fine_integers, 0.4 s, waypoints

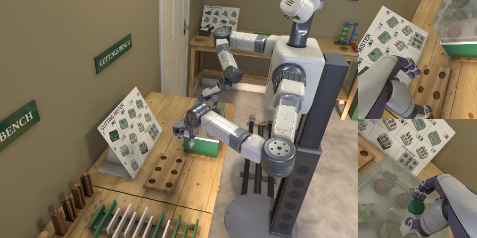R 401 -1 1014, 0 0 -100, 100 5 0, 40, tips 15 19 124, 24 74 126, 6 74 125, -10 41 61, -22 39 55. L 441 310 1022, 0 0 -100, -70 71 0, 65, tips 15 -7 125, 24 -87 126, 6 -87 125, -10 -41 66, -21 -39 59. Base. Camera 227 1280 1771, 21 -81 -54, -96 -26 2
40120,-70,101375,21672,22735,22,4050,1544,1865,12437,2425,7425,12551,640,7405,12525,-1014,4124,6080,-2163,3908,5522,44085,30962,102170,11952,-29049,-10,6542,1487,-652,12461,2369,-8701,12564,627,-8686,12546,-978,-4061,6605,-2099,-3948,5893,0,0,0

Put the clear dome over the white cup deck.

40867,-2258,104790,21671,22736,22,4010,1467,1916,12439,2432,7470,12555,635,7436,12522,-1014,4024,6580,-2163,4008,5822,44123,31013,102154,11994,-28941,64,6550,1492,-657,12463,2367,-8720,12563,625,-8705,12548,-979,-4065,6553,-2074,-3951,5906,-1,-12,0
